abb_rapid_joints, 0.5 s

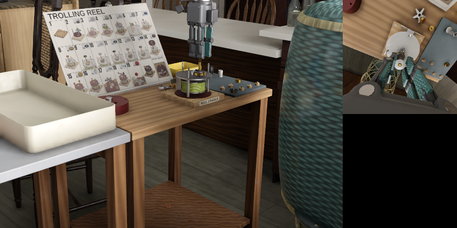R joints 159 22 33 122 -36 -56 48, 563 -94 159, 1 0 -100, 4 -100 0, 24. Torso joints 438. Camera -363 1101 473, 62 -71 -33, -75 -66 1
MoveAbsJ [158.9,21.8,33.5,122.3,-36.2,-56.0,47.5], vmax, fine, tool0;
g_MoveTo 24.4;
Set_torso [438.4];

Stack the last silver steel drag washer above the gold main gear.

MoveAbsJ [158.4,21.4,33.1,122.7,-36.6,-54.9,47.7], vmax, fine, tool0;
g_MoveTo 20.9;
